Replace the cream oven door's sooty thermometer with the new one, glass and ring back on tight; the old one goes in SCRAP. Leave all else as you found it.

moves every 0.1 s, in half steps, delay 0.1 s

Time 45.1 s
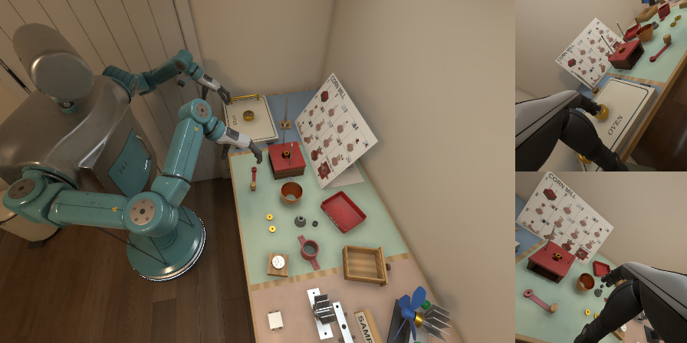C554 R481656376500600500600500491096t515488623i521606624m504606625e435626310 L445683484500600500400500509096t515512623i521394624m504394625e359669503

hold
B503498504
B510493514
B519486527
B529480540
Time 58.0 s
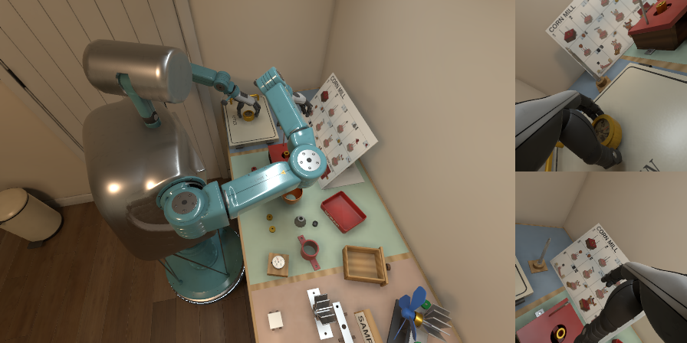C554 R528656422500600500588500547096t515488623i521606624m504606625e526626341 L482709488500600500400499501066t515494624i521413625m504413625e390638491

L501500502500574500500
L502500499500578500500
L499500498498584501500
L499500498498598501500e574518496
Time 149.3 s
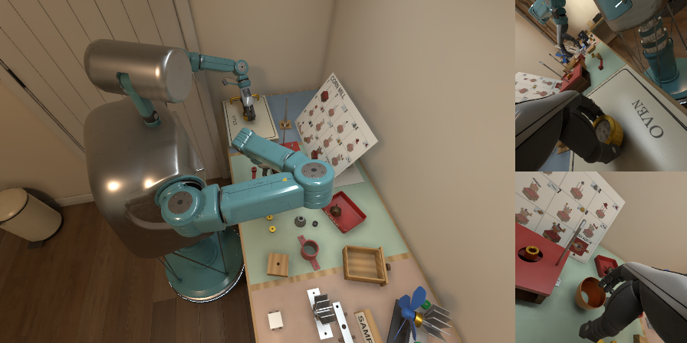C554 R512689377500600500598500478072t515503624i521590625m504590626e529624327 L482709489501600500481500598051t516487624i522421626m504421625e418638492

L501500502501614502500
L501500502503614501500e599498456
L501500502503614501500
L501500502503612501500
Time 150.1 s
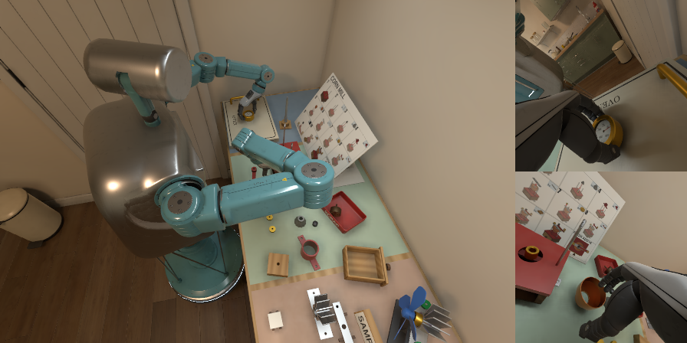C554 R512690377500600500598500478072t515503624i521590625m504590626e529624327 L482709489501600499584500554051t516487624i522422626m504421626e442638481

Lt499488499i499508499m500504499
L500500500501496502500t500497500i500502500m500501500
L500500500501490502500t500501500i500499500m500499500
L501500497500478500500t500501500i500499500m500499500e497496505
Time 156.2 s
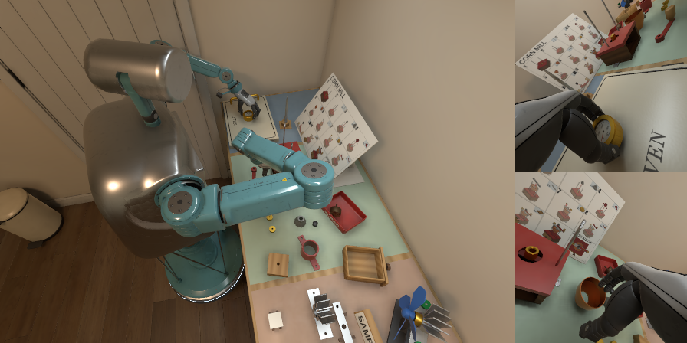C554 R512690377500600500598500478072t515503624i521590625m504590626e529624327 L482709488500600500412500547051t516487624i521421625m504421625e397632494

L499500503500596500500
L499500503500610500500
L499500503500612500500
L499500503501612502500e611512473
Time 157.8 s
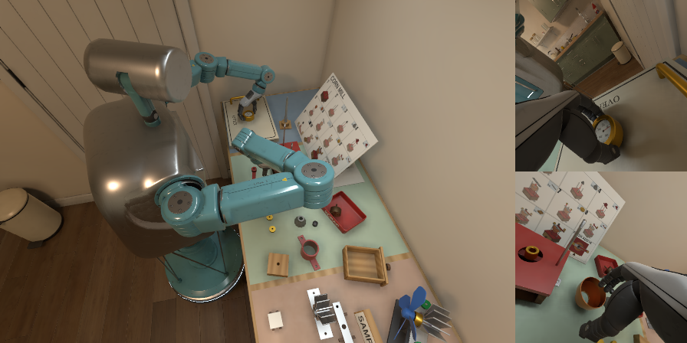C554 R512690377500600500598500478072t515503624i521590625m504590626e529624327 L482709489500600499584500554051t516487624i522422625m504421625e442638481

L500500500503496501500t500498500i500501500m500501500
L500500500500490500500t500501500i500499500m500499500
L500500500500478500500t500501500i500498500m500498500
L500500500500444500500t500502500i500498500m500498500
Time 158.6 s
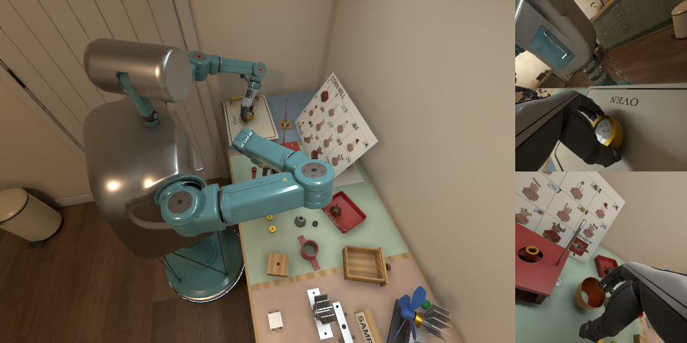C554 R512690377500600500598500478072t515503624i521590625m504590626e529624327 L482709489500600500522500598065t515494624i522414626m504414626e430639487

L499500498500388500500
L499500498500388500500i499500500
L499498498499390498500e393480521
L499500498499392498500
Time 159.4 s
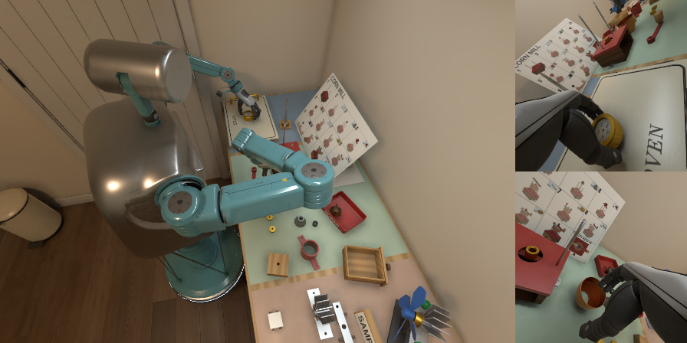C554 R512690377500600500598500478072t515503624i521590625m504590626e529624327 L482709489499600501406499534066t515494624i521413625m504413626e396631494

L499500498499444498500
L499500498498444501500e494488500
L502500499498444501500
L502500499500444500500
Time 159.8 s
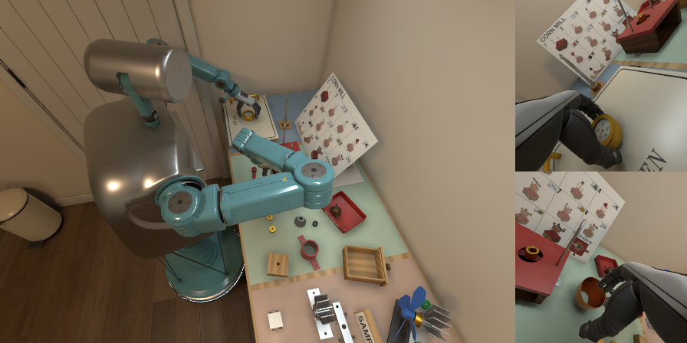C554 R512689377500600500598500478072t515503624i521590625m504590626e529624327 L482709488499600500400499495066t515494624i521413625m504413626e394629494

L501500502500440500500
L501500504500424500500
L503500503502408499500
L504500501501396497500e563514499
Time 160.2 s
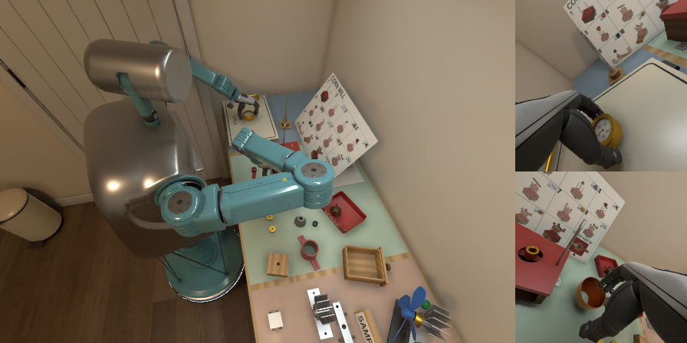C554 R512690377500600500598500478072t515503624i521590625m504590626e529624327 L482709488499600500416499445066t515494624i521413625m504413626e397632494

L504498501501392497500
L503498503500390500500
L501502502501388502500e598518484
L498502501501388502500
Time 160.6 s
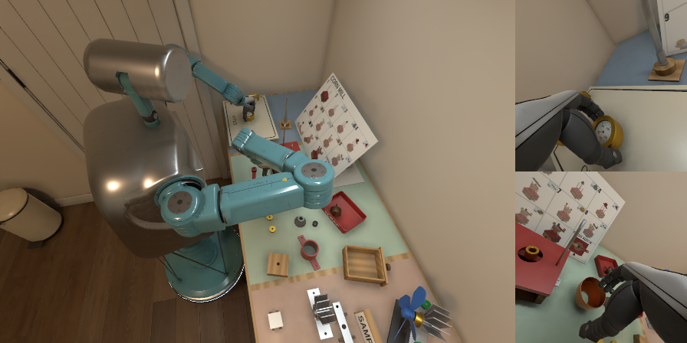C554 R512690377500600500598500478072t515503624i521590625m504590626e529624327 L483709489501600499480500402066t515494624i521413625m504413626e414636493

L501500502501392502500
L500500500501424502500
L499500498501466502500e526502490
hold
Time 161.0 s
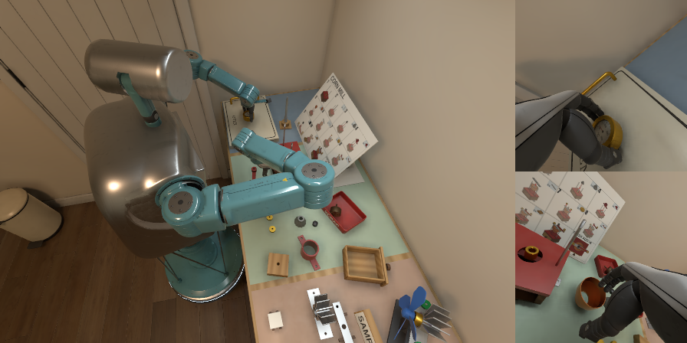C554 R512690377500600500598500478072t515503624i521590625m504590626e529624327 L483709489500600500533500406066t515494624i521413625m504413626e426639489

hold
hold
Lt500496500i500504500m500505500
L500500500500502500500t500495500
L500500500500504500500t500495500i500504500m500505500
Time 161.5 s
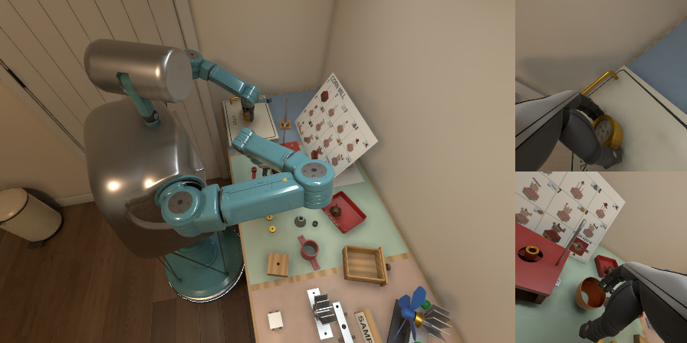C554 R512690377500600500598500478072t515503624i521590625m504590626e529624327 L482709489500600500533500406062t515492624i521415625m504415626e426639489

Lt500496500i500505500m500505500
Lt500496500i500505500m500505500
L500500500500502500500t500501500i500505500m500505500
L500500500500506500500t500499500i500501500m500501500
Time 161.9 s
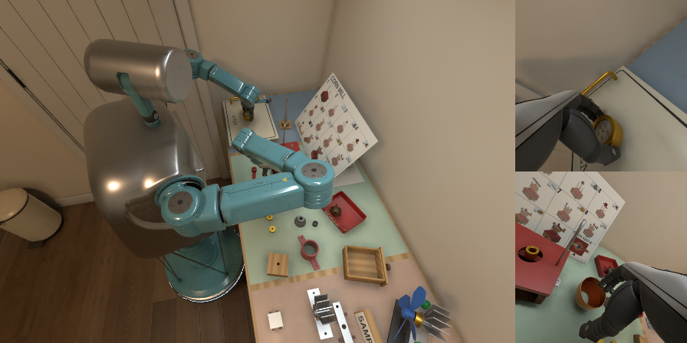C554 R512690377500600500598500478072t515503624i521590625m504590626e529624327 L482709489500600500532500405054t515489624i521420626m504420626e426639489

L500500500500516500500t500486499i500508499m500504499
L501500497500548500500t501472495i500516497m500508497
L502500499500584500500t502464491i500522495m500513496
L500500500498604501500e419478523
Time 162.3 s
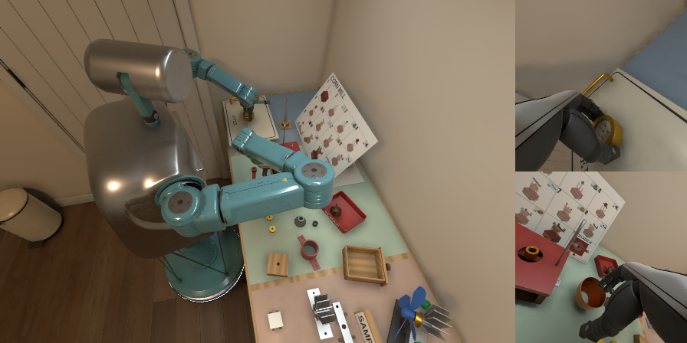C554 R512690377500600500598500478072t515503624i521590625m504590626e529624327 L483709489500600500508500400051t515486624i521421625m504421625e419637491

L499500498497608499500t503464491i499523495m501515497
L499500498499606498500t502464490
L499500498500604500500e417478509
L497500499500588500500
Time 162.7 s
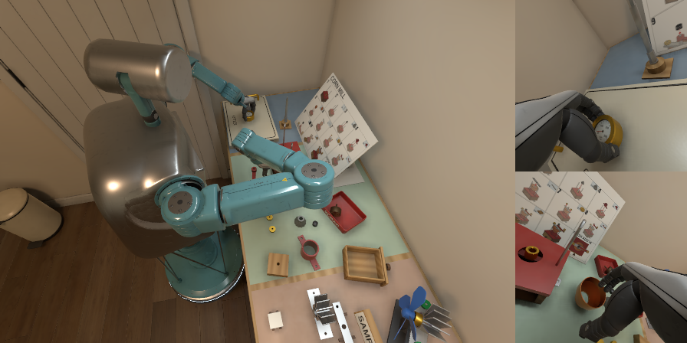C554 R512690377500600500598500478072t515503624i521590625m504590626e529624327 L483709489500600500436500423050t516486624i521422625m503421625e401633494

L498500501500568500500
L498500501500558500500
L500500500500556500500
L500500500498556501500
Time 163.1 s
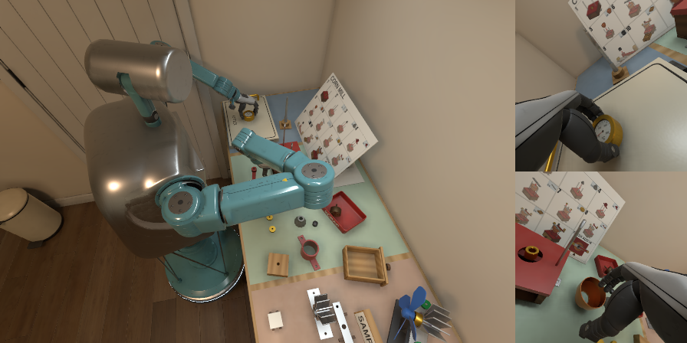C554 R512690377500600500598500478072t515503624i521590625m504590626e530624327 L482709488500600500407500463050t516486624i521421625m503421626e394631494

L498500501498556501500
L498500501500556500500
L498500501502554499500
L498500501502554499500
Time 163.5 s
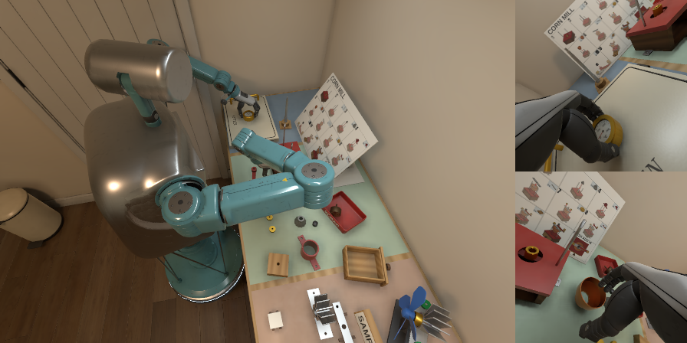C554 R512690377500600500598500478072t515503624i521590625m504590626e530624327 L482709488500600500400500502050t516486624i521421625m503421626e394629494

L498500501501556502500
L500500500501558502500
L500500500500558500500
L498500501500558500500
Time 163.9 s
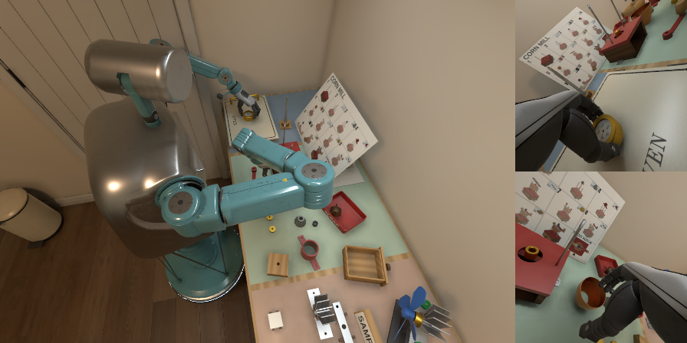C554 R512690377500600500598500478072t515503624i521590625m504590626e530624327 L482709488500600500408500540049t518486624i521421625m503421626e397631494

L497500499500560500500
L499498498500560500500t498465490
L497498499499560503500
L497498499501558502500t496465490i500524495
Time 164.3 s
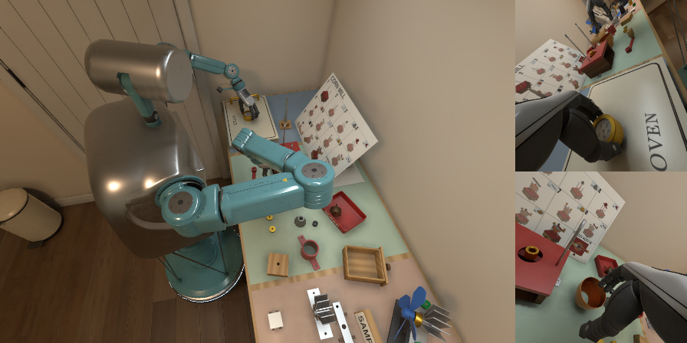C554 R512690377500600500598500478072t515503624i521590625m504590626e530624327 L482709489501600500432500573049t520485624i520421625m503422626e405634494

L497498499500556500500
L497498499500546500500t494465490e544502493
L500500500500496500500
Lt491465490m502513496
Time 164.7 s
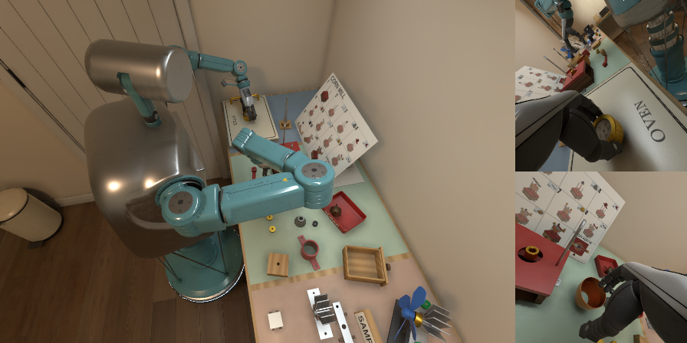C554 R512689377500600500598500478072t515503624i521590625m504590626e529624327 L482709489500600500458501591049t522485624i520421625m503423626e411635493

hold
hold
hold
Lt495470493i500520496m501512497
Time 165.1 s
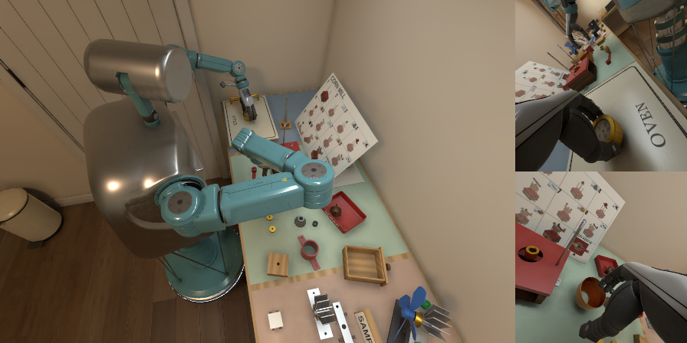C554 R512690377500600500598500478072t515503624i521590625m504590626e529624327 L482709488500600500450501586049t518485624i521421625m504421625e410635493

Lt497487498i500509499m501505499
Lt500501500i500499500m500499500
Lt500501500
Lt499501500i500498500m500498500
Lt499501500i500498500m500498500
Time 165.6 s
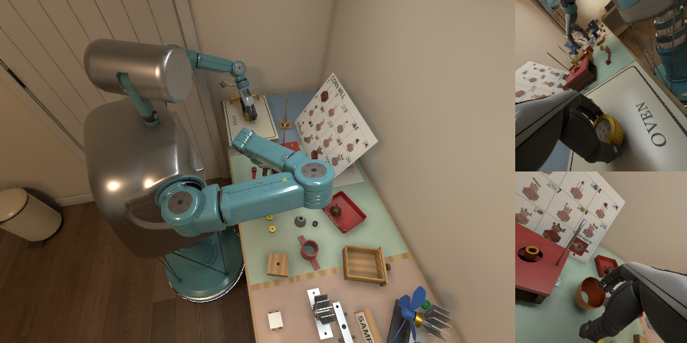C554 R512690377500600500598500478072t515503624i521590625m504590626e529624327 L482709489501600500450500587054t519488624i521419625m504419626e410635493

Lt499504500i500496500m500496500
Lt498510500i500491500m500491500
Lt497508500
Lt497504500i500496500m500495500
L500498500
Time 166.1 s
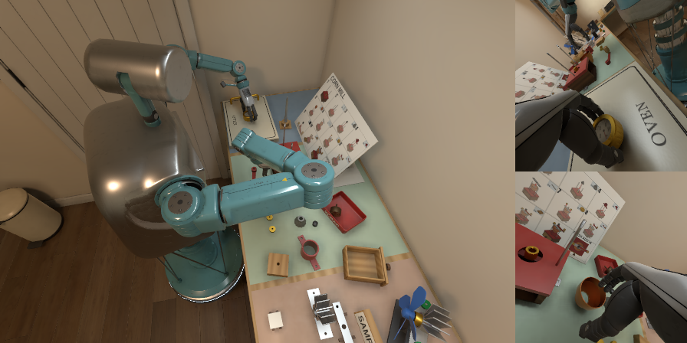C554 R512690377500600500598500478072t515503624i521590625m504590626e529624327 L482709489501600500450500587071t517496625i521410625m504411626e410635493

L500482500
L497462499
L492446496
L485438492
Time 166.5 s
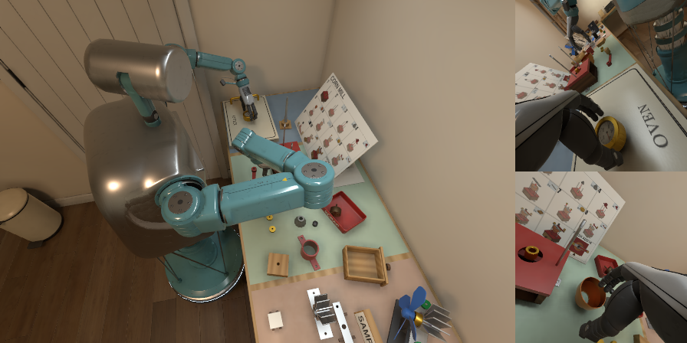C554 R512690377500600500598500478072t515503624i521590625m504590626e529624327 L482704488501600500450500587071t515496625i521411625m504411626e407633494

L470432486t500499500
L458428480
L453430477
L458436480501500502500
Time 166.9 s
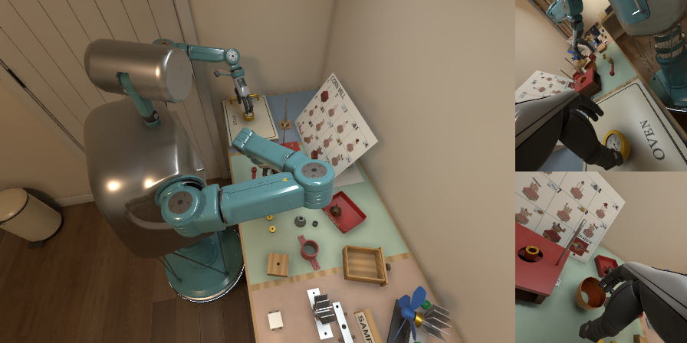C554 R512690377500600500598500478072t515503624i521590625m504590626e529624327 L475690485501600500450500587070t515496625i521411625m504411626e396628494

L467448483
L477462488
L487478493
L495492497
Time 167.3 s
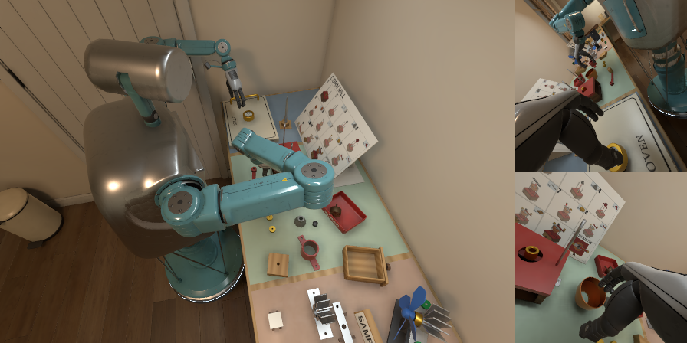C554 R512690377500600500598500478072t515503624i521590625m504590626e529624327 L469680482500600501450499587070t515496625i521411625m504411626e390626494

L500498500
hold
hold
hold
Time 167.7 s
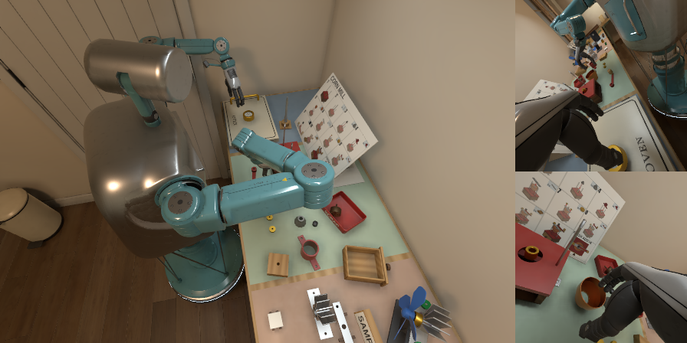C554 R512690377500600500598500478072t515503624i521590625m504590626e529624327 L468679482500600500450500587070t515496625i521411625m504411626e390626494

hold
hold
hold
hold
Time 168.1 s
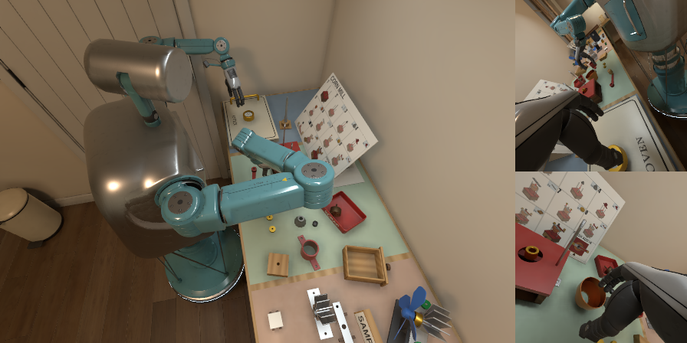C554 R512690377500600500598500478072t515503624i521590625m504590626e529624327 L468679482500600500450500587070t515496625i521411625m504411626e390626494

done
